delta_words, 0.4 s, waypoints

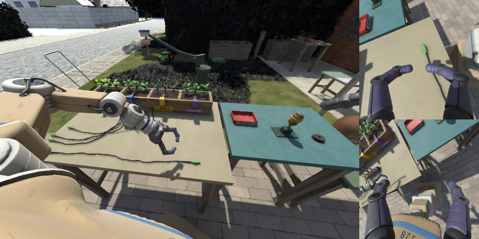R 318 142 128, -4 90 44, 76 31 -57, 126, tips 0 -74 146, 0 74 147. L -11 455 326, 70 71 -6, -30 22 -93, 24, tips 0 21 130, 0 -20 131. Base. Head 29 42. Camera 1360, 0 67 74, 100 0 0

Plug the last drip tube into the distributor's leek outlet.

R right 0 L right 62 down 82 near 27 tipnear 14 ccw 12 tipright 8 close 1t500500500i500500500 B500500500
